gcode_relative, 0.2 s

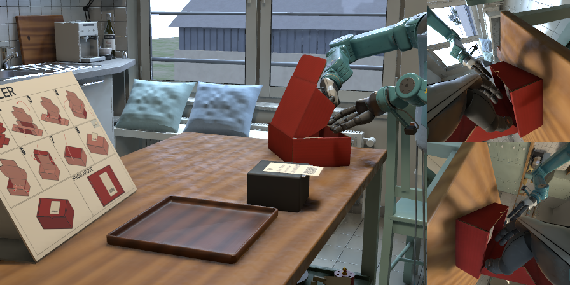R 491 -109 950, 85 14 -50, -17 99 0, 43, tips 15 18 124, 21 76 125, 4 76 125. L 485 105 953, 85 -15 -50, 18 98 0, 44, tips 15 -17 124, 22 -77 126, 4 -76 125. Base. Camera 1079 1603 1253, -18 -96 -21, -98 18 0

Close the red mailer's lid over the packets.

T1 G91 G1 X-21.7 Y-0.9 Z10.3 A0.0 B0.0 C0.0 S43.0
T2 G91 G1 X-22.7 Y1.4 Z11.1 A0.0 B0.0 C0.0 S44.1
